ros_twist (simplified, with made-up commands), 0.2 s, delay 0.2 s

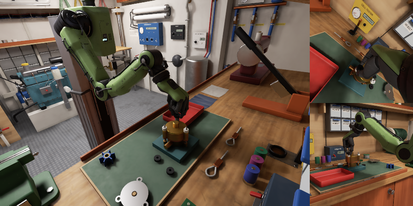R 616 -236 1027, -1 -4 -100, 98 -20 -1, 7, tips 16 31 124, 15 63 125, 7 44 65, -10 42 57. Camera 772 -700 1347, -41 77 -48, 90 44 -6

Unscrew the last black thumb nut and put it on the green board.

twist: {linear: {x: -0.001, y: 0.002, z: 0.004}, angular: {x: -0.38, y: -0.02, z: 0.55}}
gripper: {position: 0.000}
thumb: {thumb_x: 0.000, thumb_y: 0.000, thumb_z: 0.000}
index: {index_x: 0.000, index_y: 0.000, index_z: 0.000}
middle: {middle_x: 0.000, middle_y: 0.005, middle_z: -0.008}
ring: {ring_x: 0.000, ring_y: 0.000, ring_z: 0.000}
